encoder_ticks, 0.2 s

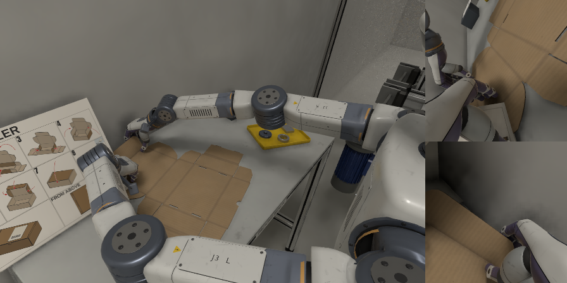R joints 84 2 -116 22 101 -33 16, 824 -112 30, 9 2 -100, 98 15 10, 27, tips 15 27 124, 21 72 125, 4 67 125, -12 67 122, -28 69 109. L joints 76 17 -85 48 107 -49 -74, 726 60 24, 33 2 -94, -6 100 0, 96, tips 16 12 123, 21 -95 127, 4 -104 125, -12 -105 122, -28 -103 103. Torso joints 686. Base. Camera 171 491 675, 41 -71 -57, -84 -54 7
2999,2076,728,2295,3203,1672,2230,27,15,27,124,21,72,125,4,67,125,-12,67,122,-28,69,109,2916,2244,1081,2596,3261,1492,1206,96,16,12,123,21,-95,127,4,-104,125,-12,-105,122,-28,-103,103,686,0,0,2048

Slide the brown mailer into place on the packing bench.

3000,2071,707,2318,3173,1699,2288,27,15,28,124,21,72,125,4,67,125,-12,67,122,-28,69,109,2909,2221,1096,2545,3278,1472,1146,81,-2,-5,124,22,-91,127,4,-104,125,-13,-105,122,-28,-104,103,685,0,0,2048
